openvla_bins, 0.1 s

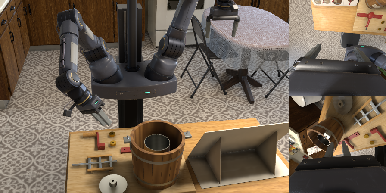R -155 101 1314, 57 70 42, -67 10 74, 26. L 337 -275 1480, -2 85 53, -99 6 -13, 110. Base. Camera 1045, 2 -85 -53

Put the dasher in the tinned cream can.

110 139 136 148 149 130 60 128 128 128 128 128 128 255 128 128 128
